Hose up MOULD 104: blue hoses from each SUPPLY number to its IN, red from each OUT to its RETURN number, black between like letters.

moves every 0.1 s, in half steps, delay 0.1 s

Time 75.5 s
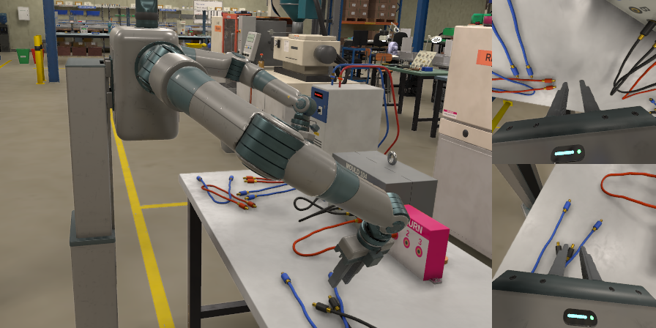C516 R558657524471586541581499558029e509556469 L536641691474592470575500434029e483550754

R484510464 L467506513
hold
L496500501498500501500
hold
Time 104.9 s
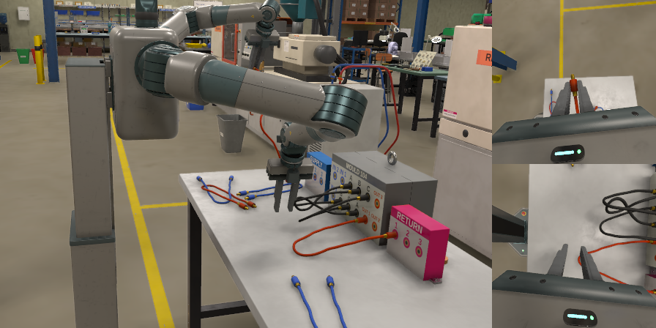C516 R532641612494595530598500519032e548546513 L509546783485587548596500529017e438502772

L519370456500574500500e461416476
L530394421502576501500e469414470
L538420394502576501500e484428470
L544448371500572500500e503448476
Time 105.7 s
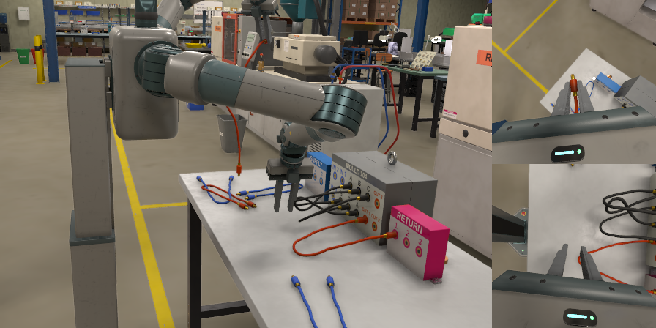C516 R532642612494595530598500519032e548546513 L524523745529585543583500444017e435482764

L554500347504562495500e547474474
L552500346507562492500
L551500348507560490500
L553502349505562489500
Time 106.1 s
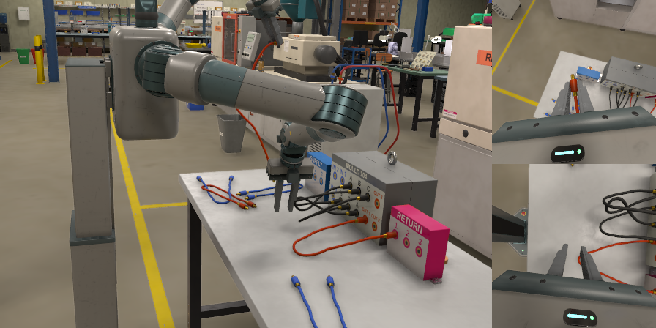C516 R532641611494595530598500519032e548546513 L534523720547581534557501418017e443477759

L553504349503562488500
L552514351504564487500
L551526355503566484500
L549546364501568484500e556538500
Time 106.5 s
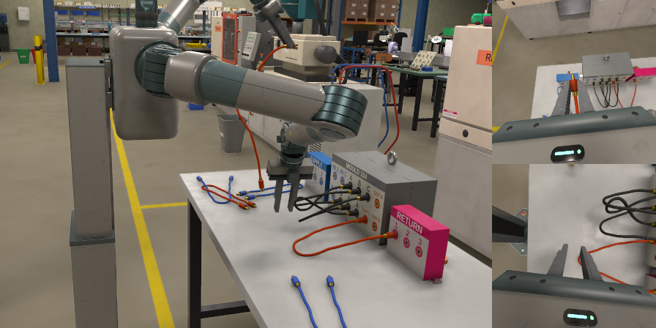C516 R532642611494595530598500519032e548546513 L542525697561577518527501404017e453477755

L543568375499570483500e550558513
L537592390496570484500e545580526
L532612407496570484500e540602535
L525628422494566484500e535620537
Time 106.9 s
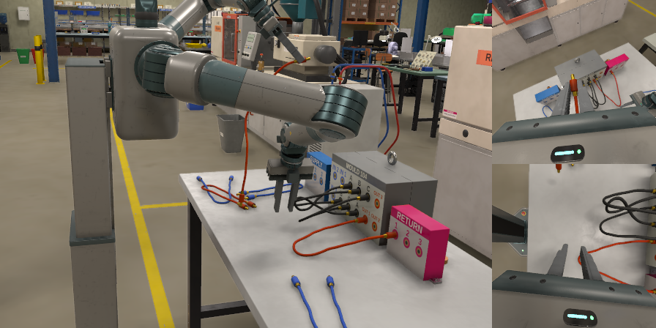C516 R532641611494595530598500518032e548546513 L550542676570570487481501402017e461488758

L521638435494558486500e531624536
L516640444495548490500
R495500503 L513632450496536493500
R491508516 L510616459497522495500
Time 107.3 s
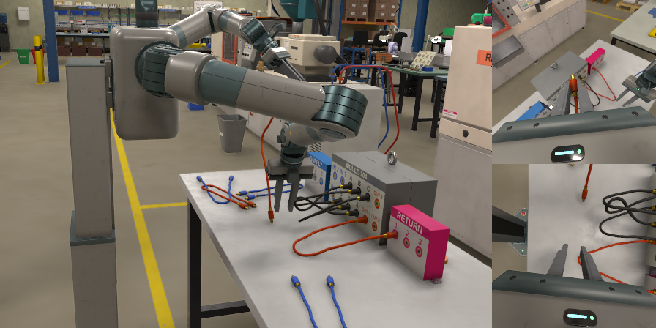C516 R532642612494595530598500518032e548546513 L553562667568566468457501410017e467507763

R485522537502500501500 L508594467497512497500
R478540568506500502500 L505564476
R471554591508500500500e519562585 L502540486
R469552589508500500500e515558584 L500518494
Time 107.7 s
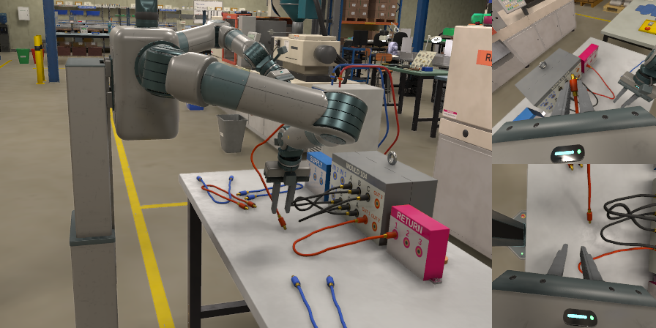C516 R529648621493594532598500519032e550553522 L555576663567564463452500412017e472518762

R475540572
R486522542
L497498497
hold
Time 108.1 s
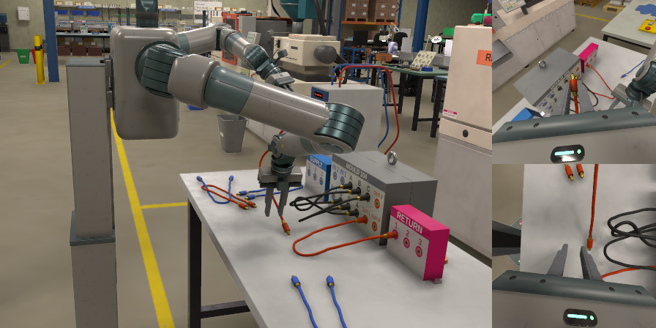C516 R526653631494594534598500519032e552559532 L555577663567564463452500412017e472519762

hold
hold
hold
hold
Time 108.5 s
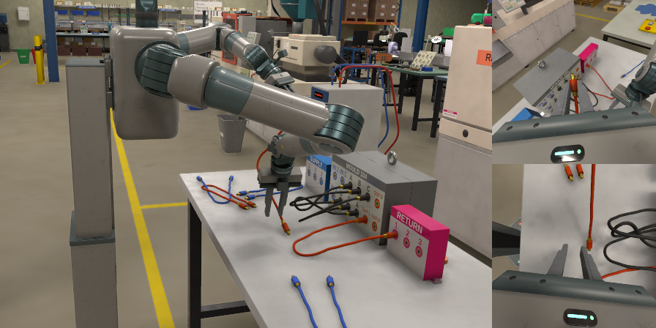C516 R526653631494594534598500518032e552559531 L555577662567564463452500412017e472519762

hold
hold
R512508508498490499500
R530518517494478498500
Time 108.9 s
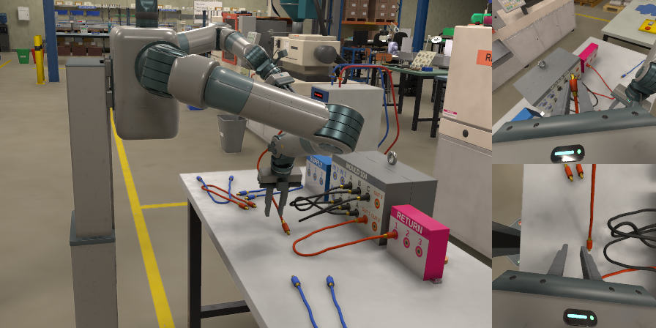C516 R527654631493594534598500521032e552559532 L555577662567564463452500412017e472519762

R551532532490466497500
R561544541488458497500
R551554540491464495500
R528558531495476496500
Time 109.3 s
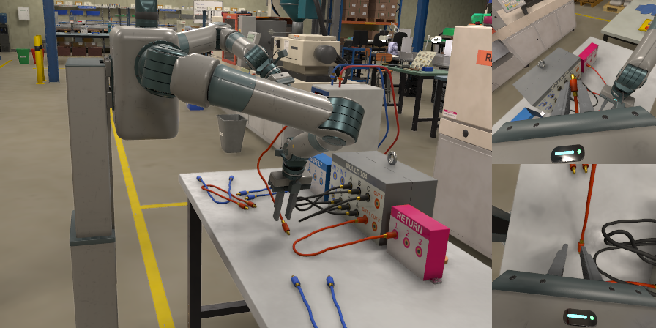C516 R536661637488596526592500540032e555557545 L555577663567564463452500412017e472519762

R507554519
R497542512e495528530
R496524505e498514520
R498510501501500498468e500504515
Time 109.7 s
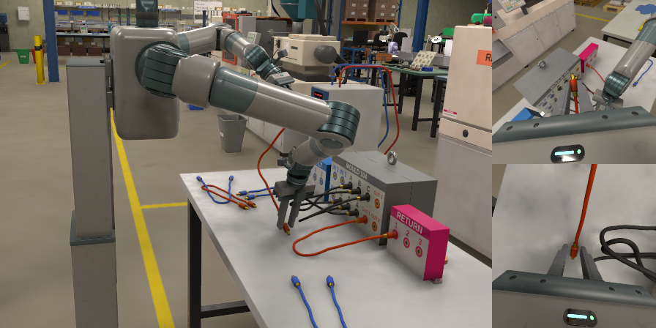C516 R537669640488596525590500545032e554561551 L555577662567564463452500412017e472519762

Re500502506
hold
hold
hold
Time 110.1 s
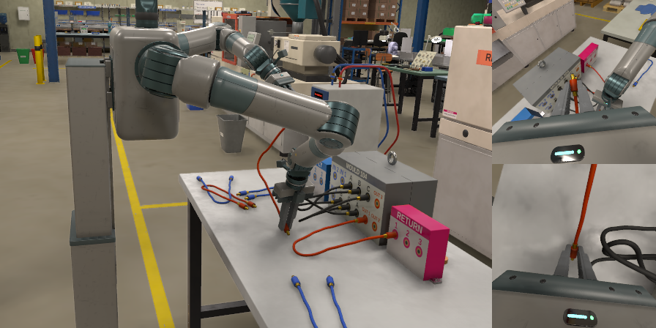C516 R537669640488596525589500545017e554561551 L555577663567564463452500412017e472519762

hold
R499490498
R499478498
R507458492498496499500
R513440483496490499500
R523418471492484498500
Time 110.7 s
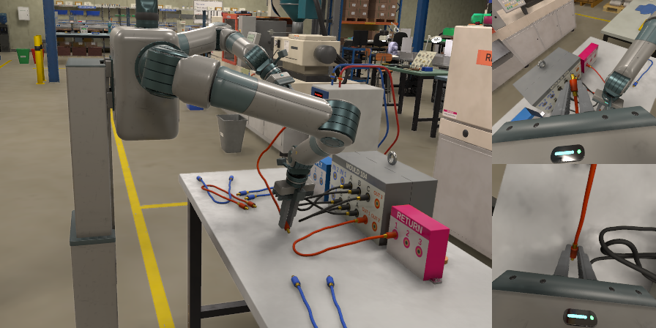C516 R538664639488596524589500546017e555557549 L555577663567564463452500412017e472519762

R532402462491476495500
R547388447488468492500
R556382437486462490500e507396469
R563378429484458489500e504396466
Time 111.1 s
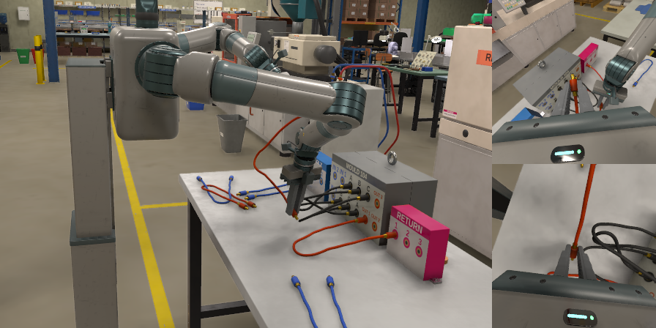C516 R544648633489598517581499558017e557541544 L555577663567564463452500412017e472519762

R566380426485456487500e497400462 L499500498
R571392423485454487500e492414462 L501512488501496502500
R574412420486452483500e490428462 L507530477503490505500e546514470
R577442414487448481500 L519560456506480508500e588530443
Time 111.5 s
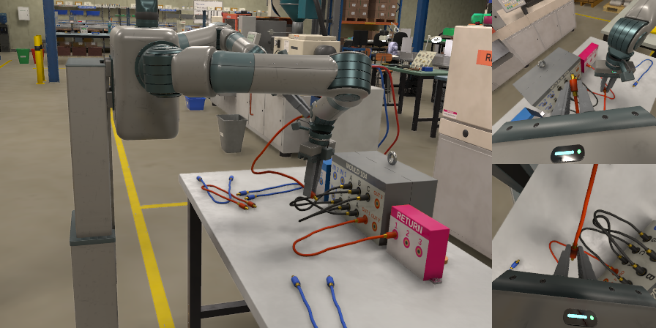C516 R556629620493600506563499578017e556525537 L555578662567565464453500412017e475520760

R583472410487446480500 L529584438507472511500e616546418
R589510405488444478500 L537604423507466512500e633562389
R592538400488442476500 L542608414506460514500
R593556398491440472500e486522442 L545602405506458516500
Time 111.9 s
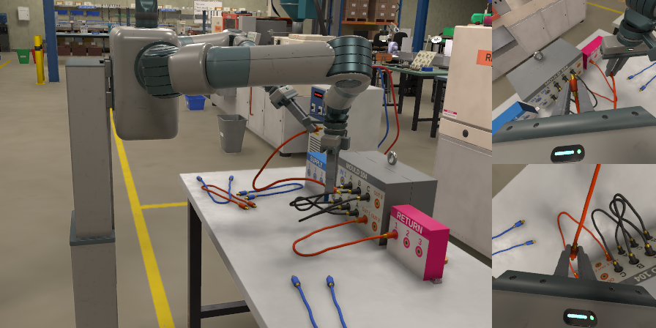C516 R571626605505600499535499594017e553523528 L561593652567570478468500405017e496529743

R593564398496440472500 L548588395503458518500
R590568401498440472500 L552574388503456518500
R584568406500442473500e472562419 L557566385501456519500
R576560418501448475500e471560423 L560570395501454519500
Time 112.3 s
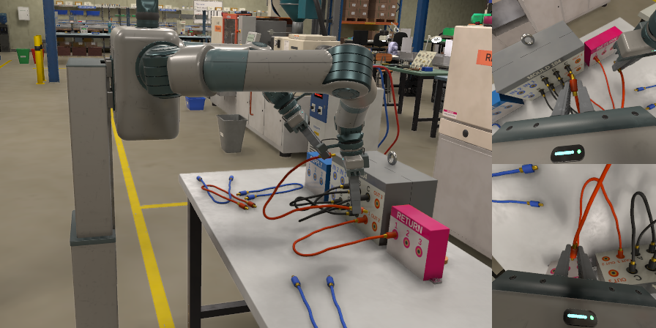C516 R589638586522597502495499600017e550529515 L571610631562579499497500400017e515538714

R563550429502458480500 L558584415498454520500
R546534449503468484500 L551606446497458518500
R530522469501478488500 L545622476496466513500
R515510486 L540636499496476507500
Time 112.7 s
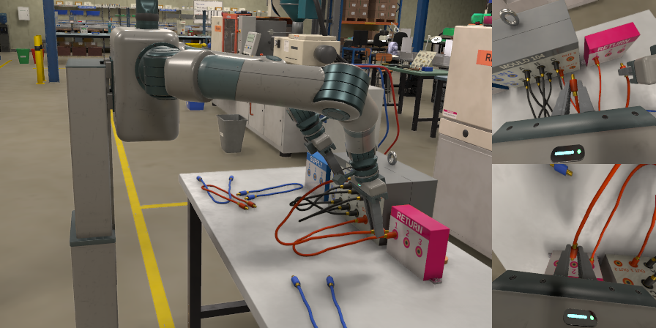C516 R598646576530595508475500597017e545535506 L580624619552585512521501402017e521550690

L538640511497488503500
R498498499500498500500 L540634518
L544622519500500500500
L546596520
